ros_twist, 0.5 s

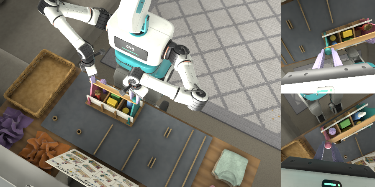R 338 -135 214, 1 0 -100, 60 80 1, 28. L 330 135 214, -1 0 -100, -15 -99 0, 28. Base. Camera 904 443 1583, -40 -20 -89, -49 87 3

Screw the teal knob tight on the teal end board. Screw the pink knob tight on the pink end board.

right_twist: {linear: {x: 0.000, y: 0.000, z: -0.001}, angular: {x: 0.00, y: 0.00, z: -2.00}}
right_gripper: {position: 0.000}
left_twist: {linear: {x: -0.002, y: 0.000, z: 0.000}, angular: {x: -0.01, y: -0.01, z: -2.00}}
left_gripper: {position: 0.000}
cmd_vel: {linear: {x: 0.000, y: 0.000}, angular: {z: 0.000}}
